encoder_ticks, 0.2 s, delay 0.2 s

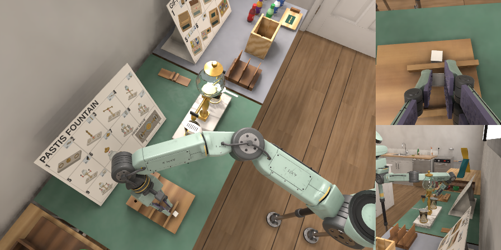R joints 21 99 -102 58 -48 107 -127, 744 124 43, -56 15 -81, 25 97 0, 15. Torso joints 617. Base. Camera 668 232 961, 11 -42 -90, -94 -34 4
2286,3177,889,2711,1505,3269,605,15,617,0,0,2048

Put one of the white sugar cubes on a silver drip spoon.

2284,3200,906,2702,1517,3297,615,0,617,0,0,2048
